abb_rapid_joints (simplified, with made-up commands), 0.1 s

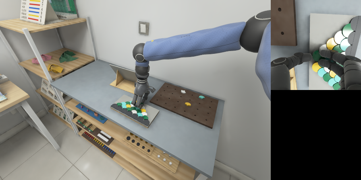R joints 103 13 -112 96 -71 11 19, 752 48 29, 0 -1 -100, -89 46 0, 20, tips 0 -22 159, 15 20 160, -15 20 159. Torso joints 603. Camera 143 8 630, 78 10 -62, 13 -99 0
MoveAbsJ [103.4,13.5,-111.6,96.3,-71.1,10.7,19.4], v10, fine, tool0;
g_MoveTo 20.3;
Set_thumb [0.0,-22.4,159.0];
Set_index [15.2,20.4,159.8];
Set_middle [-15.2,20.4,159.4];
Set_torso [602.5];

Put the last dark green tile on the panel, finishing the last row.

MoveAbsJ [103.8,13.6,-111.3,96.5,-71.5,11.1,19.5], v20, fine, tool0;
g_MoveTo 27.1;
Set_thumb [0.0,-27.5,159.0];
Set_index [15.2,25.4,159.8];
Set_middle [-15.2,25.4,159.4];
